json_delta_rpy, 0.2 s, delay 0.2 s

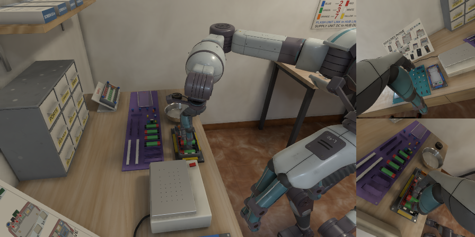R 677 -261 67, 7 34 -94, -17 -92 -34, 13, tips 21 42 153, 34 76 155, 9 75 155. L 666 189 270, 0 0 -100, -100 0 0, 119, tips 22 14 152, 30 -130 154, 6 -130 154. Base. Camera 925 360 621, -26 -79 -56, -95 31 0

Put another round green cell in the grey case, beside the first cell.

{"right": {"position": {"x": 0.6, "y": -1.0, "z": -8.1}, "grip": 0.00}}
